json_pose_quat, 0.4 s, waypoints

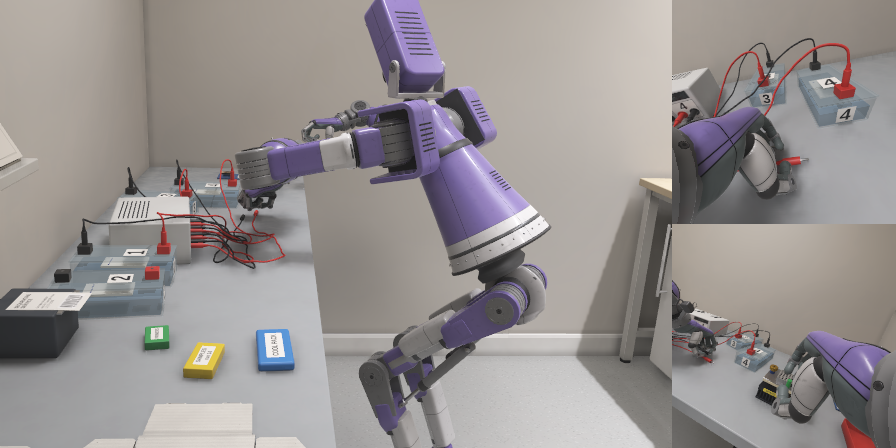R 600 -264 152, 11 55 -83, 66 58 48, 10, tips 17 29 107, 18 65 108, 7 44 74, -10 40 66. L 560 81 19, 28 -29 -91, -72 -70 0, 10, tips 17 -29 107, 18 -65 108, 7 -43 74, -10 -40 66. Base. Camera -608 1590 518, 49 -83 -27, -85 -52 4
{"right": {"position": [0.600, -0.264, 0.152], "rotation": [0.052, -0.354, -0.888, -0.291], "gripper": 0.010, "thumb": [0.017, 0.029, 0.107], "index": [0.018, 0.065, 0.108], "middle": [0.007, 0.044, 0.074], "ring": [-0.010, 0.040, 0.066]}, "left": {"position": [0.560, 0.081, 0.019], "rotation": [0.081, 0.901, -0.381, 0.190], "gripper": 0.010, "thumb": [0.017, -0.029, 0.107], "index": [0.018, -0.065, 0.108], "middle": [0.007, -0.043, 0.074], "ring": [-0.010, -0.040, 0.066]}, "base": [0.000, 0.000, 0.000]}

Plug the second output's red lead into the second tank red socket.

{"right": {"position": [0.600, -0.263, 0.152], "index": [0.018, 0.064, 0.108]}, "left": {"position": [0.565, 0.073, -0.004], "rotation": [0.082, 0.899, -0.387, 0.191], "thumb": [0.017, -0.029, 0.106], "index": [0.018, -0.066, 0.108], "ring": [-0.010, -0.040, 0.065]}}
